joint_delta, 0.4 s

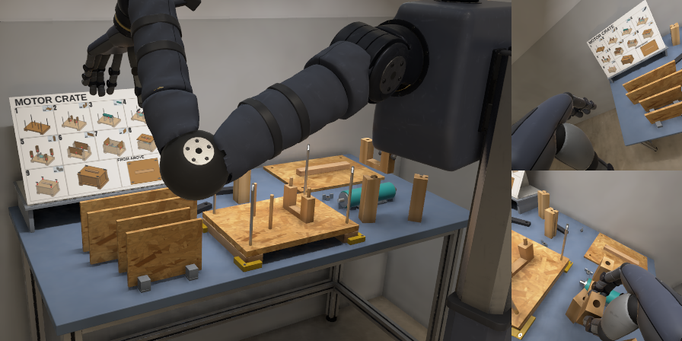R joints 25 97 -68 126 17 -27 98, 386 -383 229, 6 25 -97, 97 -24 0, 26, tips 15 24 124, 25 64 126, 6 65 125, -10 42 56, -22 41 51. L joints 12 66 27 119 71 -100 17, 428 446 494, 0 0 -100, -100 0 0, 96, tips 15 12 123, 21 -106 124, 4 -106 125, -13 -107 122, -28 -104 102. Torso joints 848. Base. Camera -460 987 737, 66 -66 -35, -69 -72 4

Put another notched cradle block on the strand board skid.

R537312557550546252435485t502523493i498487496m500490496r500500500l501499501 L500500499499500501499500 B500500500
